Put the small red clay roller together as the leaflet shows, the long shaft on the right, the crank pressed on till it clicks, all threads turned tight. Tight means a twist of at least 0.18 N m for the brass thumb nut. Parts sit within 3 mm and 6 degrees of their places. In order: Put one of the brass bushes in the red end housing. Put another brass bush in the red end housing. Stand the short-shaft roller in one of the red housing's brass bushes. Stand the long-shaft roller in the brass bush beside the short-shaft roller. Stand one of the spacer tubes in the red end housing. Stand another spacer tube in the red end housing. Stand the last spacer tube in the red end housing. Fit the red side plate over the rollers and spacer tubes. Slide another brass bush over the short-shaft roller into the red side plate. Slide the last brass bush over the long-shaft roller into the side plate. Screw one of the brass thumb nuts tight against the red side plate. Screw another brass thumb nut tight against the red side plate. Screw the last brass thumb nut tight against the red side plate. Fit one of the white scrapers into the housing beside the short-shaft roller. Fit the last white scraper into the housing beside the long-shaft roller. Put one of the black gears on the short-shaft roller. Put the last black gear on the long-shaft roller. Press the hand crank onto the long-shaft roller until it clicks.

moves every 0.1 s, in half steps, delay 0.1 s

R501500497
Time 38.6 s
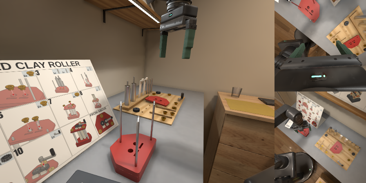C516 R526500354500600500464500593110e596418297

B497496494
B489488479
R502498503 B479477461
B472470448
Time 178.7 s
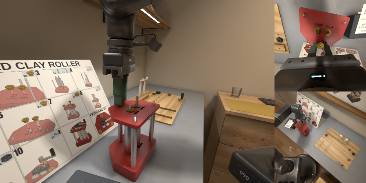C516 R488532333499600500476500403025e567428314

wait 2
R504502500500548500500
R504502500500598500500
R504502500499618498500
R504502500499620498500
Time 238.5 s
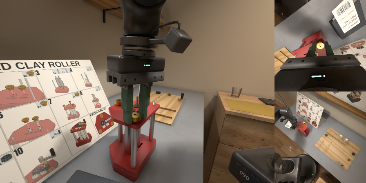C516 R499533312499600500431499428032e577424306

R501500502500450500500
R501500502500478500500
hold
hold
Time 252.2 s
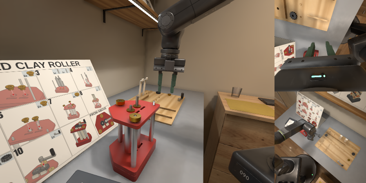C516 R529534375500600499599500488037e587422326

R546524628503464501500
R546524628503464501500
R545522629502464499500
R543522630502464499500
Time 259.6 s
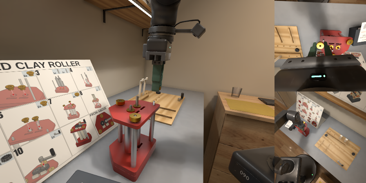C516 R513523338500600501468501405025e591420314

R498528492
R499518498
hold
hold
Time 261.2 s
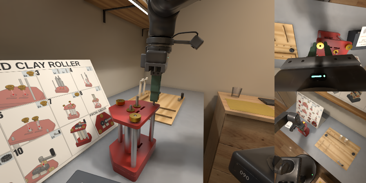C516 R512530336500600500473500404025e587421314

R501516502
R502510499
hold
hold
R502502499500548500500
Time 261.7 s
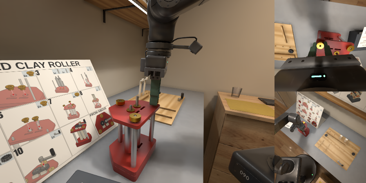C516 R512532336499600500473500404025e586421314

R502502499500598500500
R502502499500618500500
R503502501500620500500
R503502501499620498500
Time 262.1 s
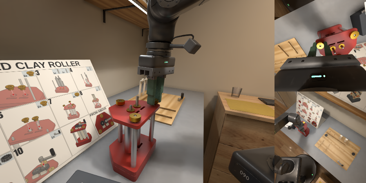C516 R512532336499600500426500433025e586421314

R503502501499620498500
R503502501500620500500
R503502501500620500500
R504502500500622500500
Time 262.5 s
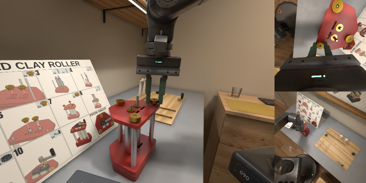C516 R512532336500600500401500515025e586421314

R504502500500622500500
R504502500499620498500
R504502500499620498500
R504502500500620500500
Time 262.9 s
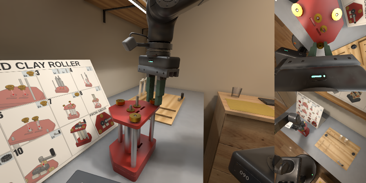C516 R512532336500600500449500586025e585421314

R504502500500620500500
R506502499497620499500
R506502499497622499500
R506502499499622498500
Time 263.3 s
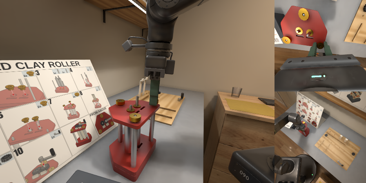C516 R512532336499600500534500594025e585421314

R503502498499620498500
R503502498500620500500
R503502498500620500500
R503502498500620500500
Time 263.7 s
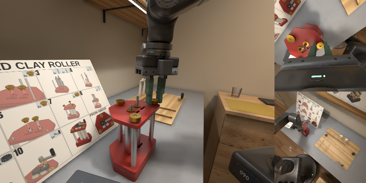C516 R512532336499600500594501533024e585421314

R503502498498622501500
R503502498498622501500
R503502498498620501500
R503502498500620500500
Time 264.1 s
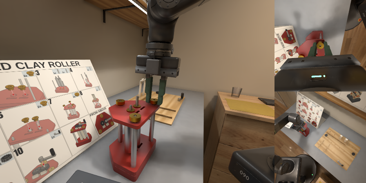C516 R512532336499600500585501447024e586421314

R503502498500614500510
R503502498500586500508
R502502499500552500500
R502502499500524500500
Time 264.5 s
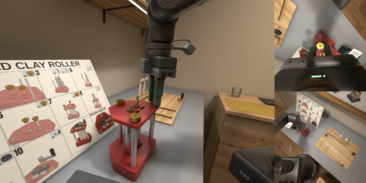C516 R512532336499600501524501403024e586421314

R502500499
hold
hold
hold
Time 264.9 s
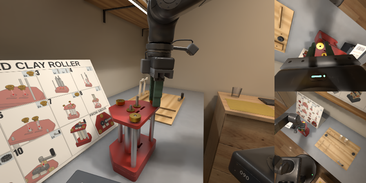C516 R512532336499600501513501401032e586421314

hold
R502500499500450500500
R502500499500400500500
R502500499500382500500
R502498499500380500500
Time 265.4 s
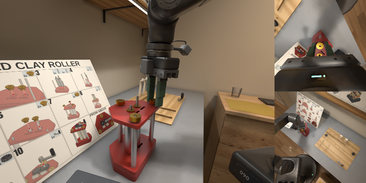C516 R512533336499600500557501418032e586421314

R502498499500380500500
R502498499500380500500
R502500499500378500500
R500500500500378500500
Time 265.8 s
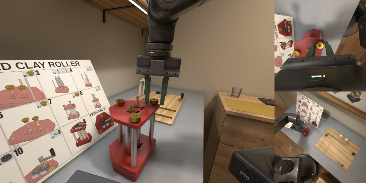C516 R512532336499600500600501493032e586421314

R500500500502380499500
R502498499502380499500
R502498499500380500500
R503498501500380500500
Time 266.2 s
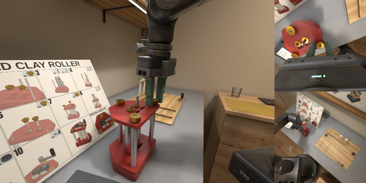C516 R512532336500600500568500573032e585422314

R503500501500380500500
R502500499500380500500
R502500499500380500500
R502498499500378500500
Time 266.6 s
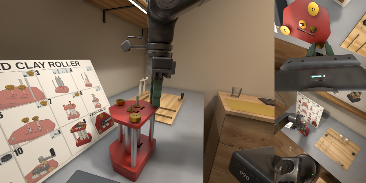C516 R512533336500600500486500599032e585422314

R502498499500378500500
R500500500501380502500
R500500500501380502500
R502498499502380499500
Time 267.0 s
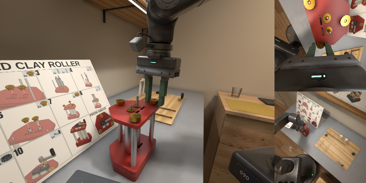C516 R512533336500600500414500550032e585422314

R502498499502380499500
R502500499500380500500
R502500499500380500500
R502498499500386500468
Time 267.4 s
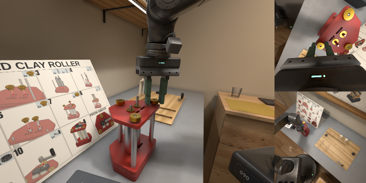C516 R512533336500600500407500464032e585422314

R500498500500416500500
R501500502500450500500
R503500501500478500500
hold
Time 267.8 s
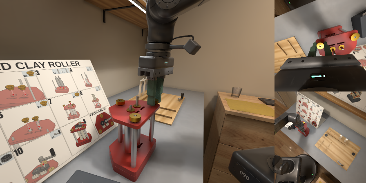C516 R512532336500600500439501421024e585422314

hold
R503500501500500500500
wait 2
R503500501500550500500
R503500501500600500500
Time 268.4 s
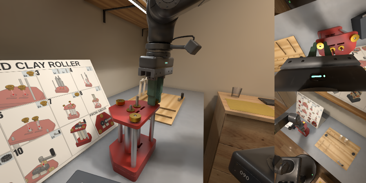C516 R512532336500600500437500423023e585422314

R503500501500620500500
R503500501500622500500
R503500501500622500500
R503500501500624500500
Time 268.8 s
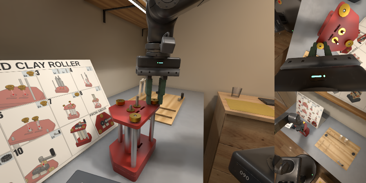C516 R512532336500600500400500498023e585422314

R504500500500624500500
R504500500500622500500
R504500500500622500500
R504500500500624500500
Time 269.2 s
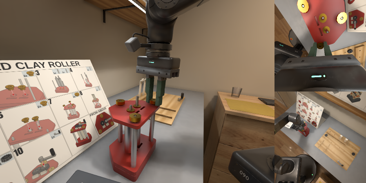C516 R512533336500600500436500577023e585422314

R504500500500624500500
R504500500500622500500
R506500499500622500500
R506500499500624500500
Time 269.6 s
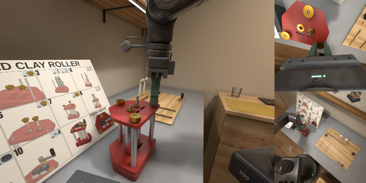C516 R512533336500600500520500598023e585422314

R506500499500624500500
R505500497500622500500
R505500497500622500500
R505500497498622501500
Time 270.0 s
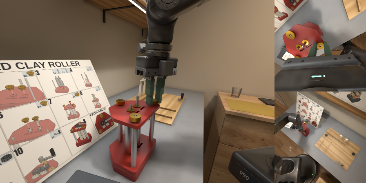C516 R512533336500600500589500545023e585422314

R503500498498622501500
R503500498498624501500
R503500498498624501500
R503500498498622501500
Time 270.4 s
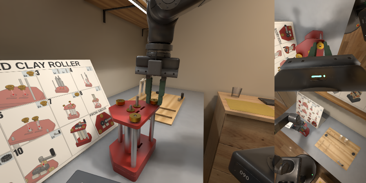C516 R512533336499600500591501458023e585422314

R503500498500622500500
R503500498500614500510
R502500499500584500509
R502500499500550500500
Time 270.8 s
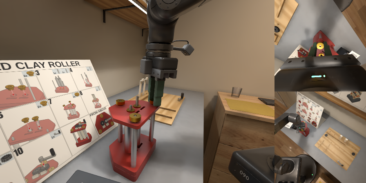C516 R512533336500600500528501404023e585421314

R502500499500522500500
R502498499
hold
hold
hold
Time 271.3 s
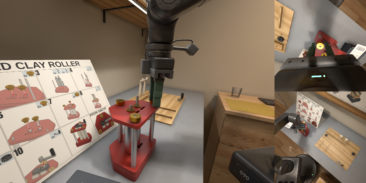C516 R512533336500600500514500401032e585422314

hold
R502500499500450500500
R502500499500402500500
R502498499500382500500
R502498499500380500500
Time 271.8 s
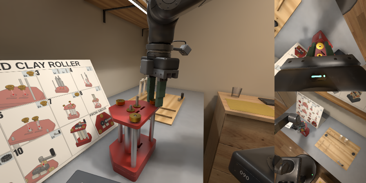C516 R512533336500600500556500417032e585422314

R502500499500378500500
R500500500500380500500
R500498500500380500500
R502498499500380500500
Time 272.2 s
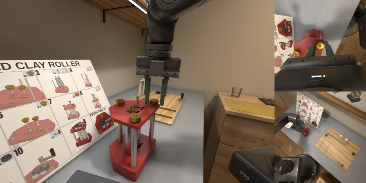C516 R512533336500600500600500492032e585422314

R502500499500380500500
R502500499500380500500
R502498499500378500500
R502498499500378500500
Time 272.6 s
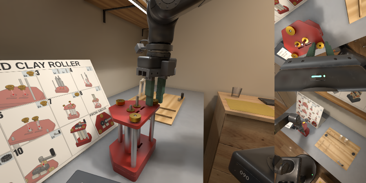C516 R512533336500600500568501573032e585422314

R502500499500380500500
R502500499502380499500
R503498501502380499500
R502498499500380500500
